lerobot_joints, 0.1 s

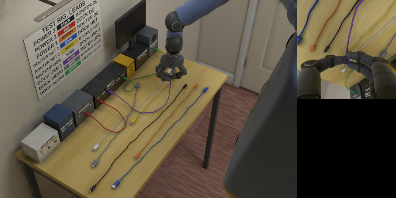R joints 85 56 -122 96 -54 -19 94, 714 -510 72, 13 -15 -98, 82 57 2, 5, tips 0 -16 159, 15 8 159, -15 14 162. Torso joints 922. Base. Camera -13 810 1370, 39 -61 -69, -84 -55 0
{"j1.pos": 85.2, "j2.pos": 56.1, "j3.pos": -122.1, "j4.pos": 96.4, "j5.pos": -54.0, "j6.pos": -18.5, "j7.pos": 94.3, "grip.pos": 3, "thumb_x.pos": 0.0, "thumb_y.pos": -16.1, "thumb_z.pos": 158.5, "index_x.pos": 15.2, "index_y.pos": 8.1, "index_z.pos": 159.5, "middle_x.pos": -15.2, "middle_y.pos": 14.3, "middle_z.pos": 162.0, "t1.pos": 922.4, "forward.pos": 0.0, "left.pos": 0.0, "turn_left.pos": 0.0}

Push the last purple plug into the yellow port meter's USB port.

{"j1.pos": 86.3, "j2.pos": 55.5, "j3.pos": -122.1, "j4.pos": 95.0, "j5.pos": -52.1, "j6.pos": -16.7, "j7.pos": 83.8, "grip.pos": 0, "thumb_x.pos": 0.0, "thumb_y.pos": -10.0, "thumb_z.pos": 155.2, "index_x.pos": 15.2, "index_y.pos": 5.6, "index_z.pos": 158.0, "middle_x.pos": -15.2, "middle_y.pos": 6.1, "middle_z.pos": 157.7, "t1.pos": 922.2, "forward.pos": -0.1, "left.pos": 0.0, "turn_left.pos": 0.0}
